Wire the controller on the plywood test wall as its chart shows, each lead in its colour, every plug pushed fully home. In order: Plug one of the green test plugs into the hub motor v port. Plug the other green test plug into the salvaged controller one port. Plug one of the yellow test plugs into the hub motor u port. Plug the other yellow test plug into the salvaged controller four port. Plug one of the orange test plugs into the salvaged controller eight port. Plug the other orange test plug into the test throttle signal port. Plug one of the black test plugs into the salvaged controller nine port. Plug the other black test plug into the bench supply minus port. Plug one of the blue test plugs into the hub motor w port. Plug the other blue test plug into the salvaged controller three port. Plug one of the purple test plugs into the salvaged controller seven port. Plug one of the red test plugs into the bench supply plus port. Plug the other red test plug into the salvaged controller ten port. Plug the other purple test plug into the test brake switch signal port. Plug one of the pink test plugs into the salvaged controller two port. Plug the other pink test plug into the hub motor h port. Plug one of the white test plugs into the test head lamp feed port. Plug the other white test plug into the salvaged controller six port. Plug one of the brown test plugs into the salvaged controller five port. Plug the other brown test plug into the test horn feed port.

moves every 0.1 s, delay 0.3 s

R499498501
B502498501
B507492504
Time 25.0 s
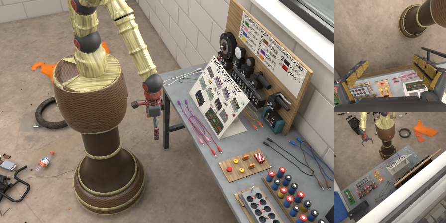C546 R484794506500600499482501598132e436648560

B514485507
B521478510
B527471514
B533464517
B538459519
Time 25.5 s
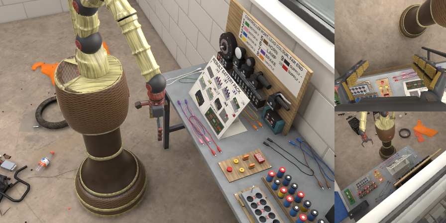C546 R489793504501600499481501598132e440649558

B541456521
B543454522
B544453522
B544453522
B543455522
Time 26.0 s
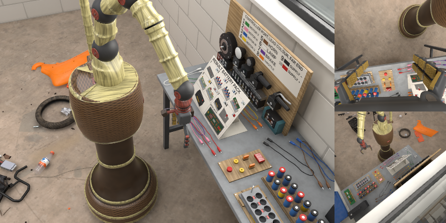C546 R519794494500600499474501597132e464649546

B540458520
B536462518
B531467516
B525473513
B518481509
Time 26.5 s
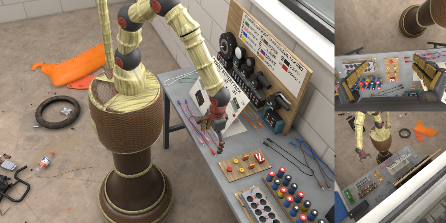C546 R555794485500600499466501594132e499648531

B511488505
hold
hold
hold
hold
